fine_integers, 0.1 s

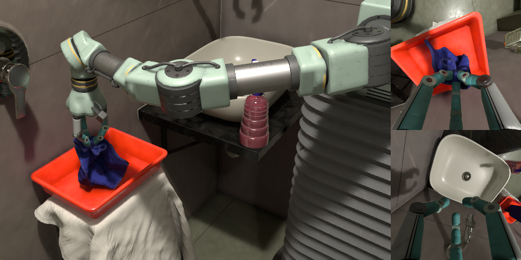R 591 -198 1166, 0 0 -100, 0 100 0, 30, tips 0 -23 147, 20 12 147, -20 12 147. L 601 487 859, 6 3 -100, -21 98 2, 5, tips 0 9 146, 8 -6 147, -11 -6 146. Camera -185 1056 1482, 52 -66 -54, -79 -61 -1
59098,-19812,116649,-28,-31399,14,3020,0,-2307,14667,2004,1151,14651,-2004,1150,14650,60129,48680,85877,-3257,30625,360,525,0,948,14642,816,-632,14662,-1072,-558,14621

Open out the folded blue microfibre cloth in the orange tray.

59138,-19788,116630,-29,-31409,-1,3041,0,-2289,14696,2000,1196,14716,-2000,1195,14716,60324,46921,89080,-304,30909,297,4052,0,-2140,12352,-2848,1650,10945,2627,1556,11138
